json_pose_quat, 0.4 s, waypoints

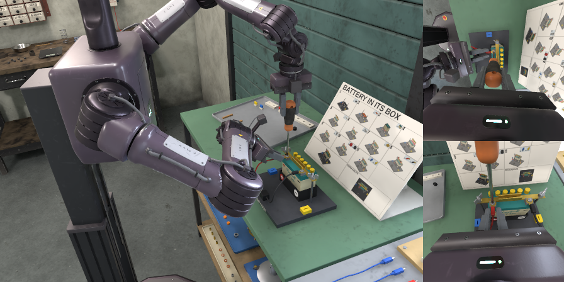R 505 76 136, 76 21 -62, 27 -96 0, 13. L 539 81 295, -1 -1 -100, 99 12 -1, 31. Base. Camera 278 -887 814, 1 85 -52, 99 -7 -8
{"right": {"position": [0.505, 0.076, 0.136], "rotation": [0.060, -0.891, -0.122, -0.433], "gripper": 0.013}, "left": {"position": [0.539, 0.081, 0.295], "rotation": [0.000, 0.664, 0.748, -0.004], "gripper": 0.031}, "base": [0.000, 0.000, 0.000]}

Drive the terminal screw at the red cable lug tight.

{"right": {"position": [0.506, 0.076, 0.136], "rotation": [0.059, -0.891, -0.122, -0.433]}, "left": {"position": [0.538, 0.082, 0.291], "rotation": [-0.001, 0.752, 0.660, -0.004], "gripper": 0.022}}
